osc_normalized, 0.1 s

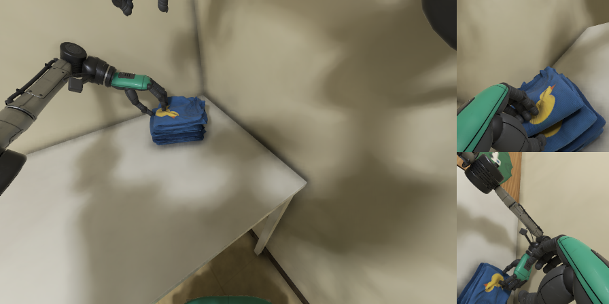R 559 139 365, 29 3 -96, -12 99 0, 43, tips 15 18 124, 21 76 126, 4 76 126, -13 76 122, -28 78 110. L 670 235 86, 6 -28 -96, -21 93 -29, 31, tips 15 -24 124, 21 -70 125, 4 -69 125, -13 -70 122, -27 -72 110. Base. Head 0 34. Camera 185 0 408, 68 0 -74, 0 -100 0

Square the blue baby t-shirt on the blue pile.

[0.000, 0.000, 0.000, 0.000, 0.000, 0.000, 0.10, 0.000, 0.000, 0.000, 0.000, 0.000, 0.000, 0.000, 0.000, 0.000, 0.000, 0.000, 0.000, 0.000, 0.000, 0.000, 0.000, 0.000, 0.000, 0.000, 0.000, 0.000, 0.35, 0.000, 0.000, 0.000, 0.000, 0.000, 0.000, 0.000, 0.000, 0.000, 0.000, 0.000, 0.000, 0.000, 0.000, 0.000, 0.000, 0.000, 0.000, 0.000, 0.000]
